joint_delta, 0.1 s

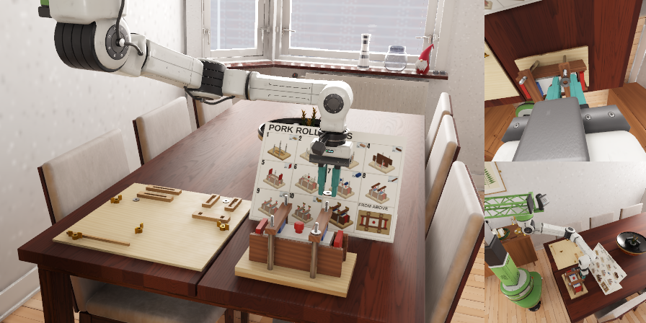R joints -8 70 87 79 -70 -89 -87, 759 -309 199, 0 0 -100, 28 -96 0, 21. Torso joints 521. Base. Camera -344 -820 694, 77 54 -33, 58 -82 2

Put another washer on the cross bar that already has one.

R499496501499504504501479 B500500500
